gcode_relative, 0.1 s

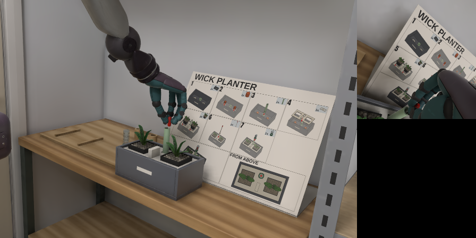R 506 -237 166, 10 -11 -99, 86 -49 14, 0, tips 16 40 123, 21 52 125, 4 55 125, -13 49 121, -28 50 109. Base. Camera -313 -588 410, 90 35 -26, 38 -92 7

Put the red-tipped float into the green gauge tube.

G91 G1 X0.0 Y0.0 Z0.0 A0.0 B0.0 C0.0 S15.2
M100 (thumb) -1.0 -13.0 2.0
M100 (index) 0.0 10.0 1.0
M100 (middle) 0.1 9.2 1.0
M100 (ring) 0.0 7.0 0.0
M100 (little) -1.0 10.0 0.0
